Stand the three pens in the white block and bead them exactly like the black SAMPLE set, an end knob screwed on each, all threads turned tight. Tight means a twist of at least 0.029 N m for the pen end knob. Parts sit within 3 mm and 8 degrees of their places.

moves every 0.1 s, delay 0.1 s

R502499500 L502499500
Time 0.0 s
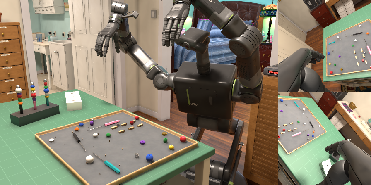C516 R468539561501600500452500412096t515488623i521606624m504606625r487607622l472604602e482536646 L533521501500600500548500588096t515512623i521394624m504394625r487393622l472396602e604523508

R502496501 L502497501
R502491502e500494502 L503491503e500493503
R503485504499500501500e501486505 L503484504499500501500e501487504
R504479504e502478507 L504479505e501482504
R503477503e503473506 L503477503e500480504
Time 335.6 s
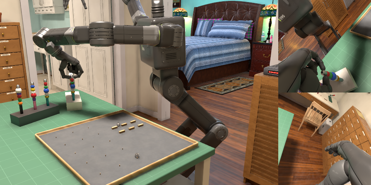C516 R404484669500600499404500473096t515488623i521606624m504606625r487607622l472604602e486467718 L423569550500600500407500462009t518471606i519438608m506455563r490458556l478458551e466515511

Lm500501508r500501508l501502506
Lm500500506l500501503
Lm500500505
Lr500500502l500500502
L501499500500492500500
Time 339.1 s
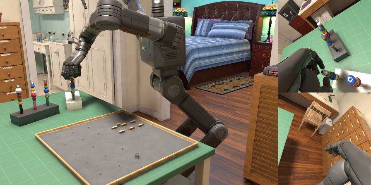C516 R404484668500600499404500473096t515488623i521606624m504606625r487607622l472604602e486467718 L424569549500600500554500584011t518472606i518435608m506457574r490460566l479461559e475497504

Lt500495500i501505500
L500498499i501505500
Li501505500
Lt500498500i500505500
Lt500501500i500501499
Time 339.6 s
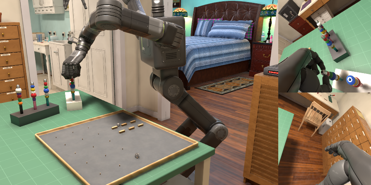C516 R404484669500600499404500473096t515488623i521606624m504606625r487607622l472604602e486467718 L423569549500600500554500584004t518467606i519441608m506457574r490460566l479461559e475497504

Lt500500499i500502498m500500499r500500499
Lt500497498i500503497m500500497r500500497l500500497
hold
Lt500496498i501504498m500500497r500500497
Li501505499m500500497r500500497l501499498
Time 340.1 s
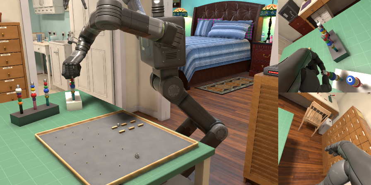C516 R404484669500600499404500473096t515488623i521606624m504606625r487607622l472604602e486467718 L423569549500600500554500584002t518466606i518442607m506457571r490460563l479461557e475497504

Lm500500497l501499498
Lt500497499m500500497r500500497l500499498
Lm500500497r500500497l500500498
L501500500500503500500
L501500499500512500500m500500497r500499497l500499498
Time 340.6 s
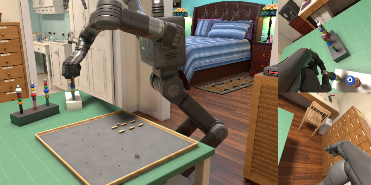C516 R404484669500600499404500473096t515488623i521606624m504606625r487607622l472604602e486467718 L423569549500600500554500584002t518466606i519442608m506456567r490460559l479460554e475497504

L501499498500524500500
L500499498500536500500e522499473
L500500498500545500500m500499498r499499499l500499499
L500500499500548500500e531505467
L500499499501549500500
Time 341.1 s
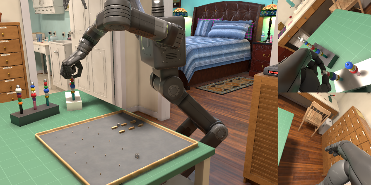C516 R404484668500600499404500473096t515488623i521606624m504606625r487607622l472604602e486467718 L423569548501600499595500531002t518466606i519442608m506456563r490458556l478458551e486498491

L500499500501549500500e530505474
L500500500501547500500e523501483
L499499499501541501500
L499499499501537501500
L499499500501534500500e504504496
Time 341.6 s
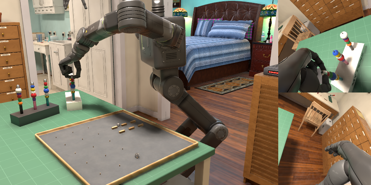C516 R404484669500600499404500473096t515488623i521606624m504606625r487607622l472604602e486467718 L423569549500600499589499454002t517466606i519442608m506455563r490458556l478458551e497500483

L500500500501533500500
L500499500500533500500
L500499500500534500500
L500500501500539500500e486522505
L501500501500545500500
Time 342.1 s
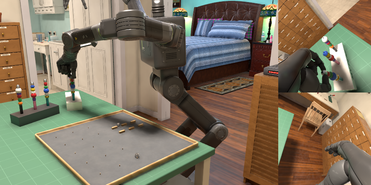C516 R404484668500600499404499473096t515488623i521606624m504606625r487607622l472604602e486467718 L422569549500600499545499411002t517466606i519442608m506455563r490458556l478458551e494508483

L501499501500548500500
L501500501501550500500e469515524
L501500501501549500500
L501499501500550500500e466504535
L502499501499550500500
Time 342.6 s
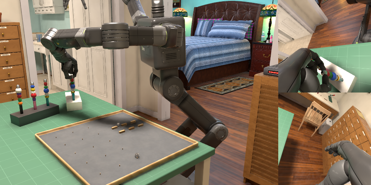C516 R404484668500600499404500473096t515488623i521606624m504606625r487607622l472604602e486467718 L422569550500600501459501409002t517466606i519442608m506455563r490458556l478458551e478516496

L502499501499549501500
L502500500499541500500e479497532
L502499499499532500500
L502499499499519500500
hold
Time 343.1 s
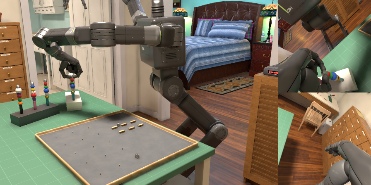C516 R404484669500600499404500473096t515488623i521606624m504606625r487607622l472604602e486467718 L423569550500600501412501453002t518466606i519442608m506455563r490458556l478458551e467515509

L501499498499501501500
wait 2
Lt501497498i501504498r500499499
Lt500499499i500501499r500499500
Lt500501500i500499500r500501500
Lr500501500
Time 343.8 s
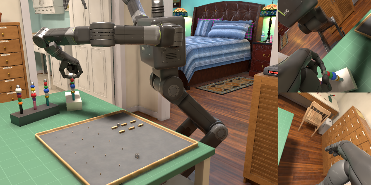C516 R404484669500600499404500473096t515488623i521606624m504606625r487607622l472604602e486467718 L423569550500600500411500453003t518466606i519442608m506455563r490458556l478458551e467515509

Lt500502500i500498500
Lt500503501i500498500
Lt499506501i499494499m500500501r500500501l500501501
Lt499505500m500501506r500501502l500502503
Lt500501500i499496500m500502507r500501506l501503504
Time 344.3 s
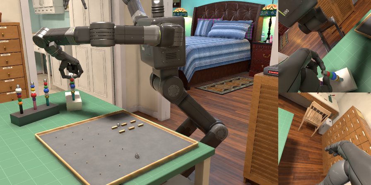C516 R404484669500600499404500473096t515488623i521606624m504606625r487607622l472604602e486467718 L423569550500600500411500453010t517472607i518437608m506456563r490459557l478458552e467515509

Lt500499499m500501507r500501504l500501504
Lm500500506l500500503
Lr500499504l500500503
L501499500500499500500r500500504
L501499499500490500500r500499503
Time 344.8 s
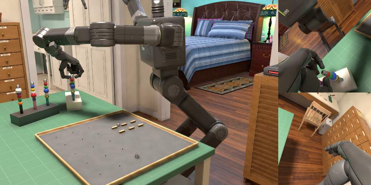C516 R404484669500600499404500473096t515488623i521606624m504606625r487607622l472604602e486467718 L423569550500600500412500453011t517472606i517434608m506457573r490460563l478460557e467515509

L501500499500478500500m500500501r500500502l501500501
L501500498500465500500e517500474
L500499498500455500500
L500498498501450501500l500501501
L500499499501449501500e533496463
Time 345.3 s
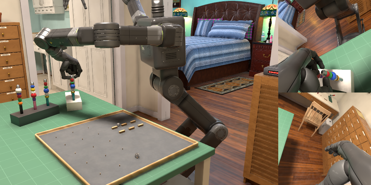C516 R404484668500600499404500473096t515488623i521606624m504606625r487607622l472604602e486467718 L422569550500600499450499413011t517472606i517434608m506457574r490460566l479460559e477516496

L500498498501449501500
L501498498501449500500e533486472
L501498499501452500500
L501499499500455501500
Re499500500 L501499499500459501500e519472492
